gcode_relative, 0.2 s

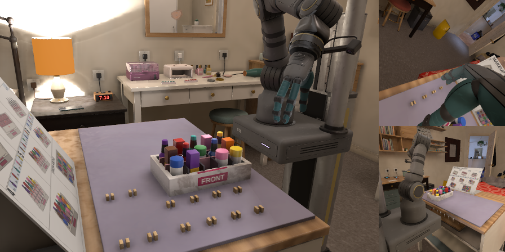R 354 404 220, 0 -1 -100, 90 44 0, 81, tips 13 -11 103, 18 87 105, 3 90 105. Base. Camera 767 843 377, -38 -87 -32, -92 40 2

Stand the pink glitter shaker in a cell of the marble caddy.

M2
